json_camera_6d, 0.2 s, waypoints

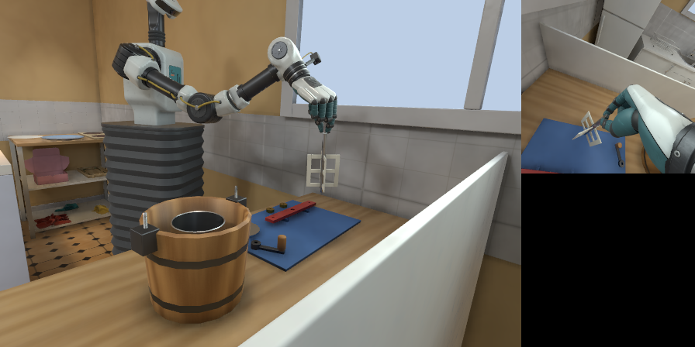R 169 -121 760, 17 91 38, 61 21 -77, 0, tips 15 38 124, 16 56 125, 7 45 63, -11 43 56, -22 42 51. Base. Camera 366, 4 -97 -23
{"arm": {"position": [0.169, -0.121, 0.760], "rotation": [0.776, -0.364, 0.516, 0.607, 0.207, -0.767], "gripper": 0.000, "thumb": [0.015, 0.038, 0.124], "index": [0.016, 0.056, 0.125], "middle": [0.007, 0.045, 0.063], "ring": [-0.011, 0.043, 0.056], "little": [-0.022, 0.042, 0.051]}, "base": [0.000, 0.000, 0.000]}

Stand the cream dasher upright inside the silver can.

{"arm": {"position": [0.129, -0.136, 0.707], "rotation": [0.781, -0.357, 0.513, 0.602, 0.208, -0.771], "gripper": 0.000, "thumb": [0.018, 0.053, 0.119], "index": [0.018, 0.042, 0.120], "middle": [0.007, 0.045, 0.062], "ring": [-0.011, 0.043, 0.055], "little": [-0.021, 0.042, 0.051]}, "base": [0.000, 0.000, 0.000]}
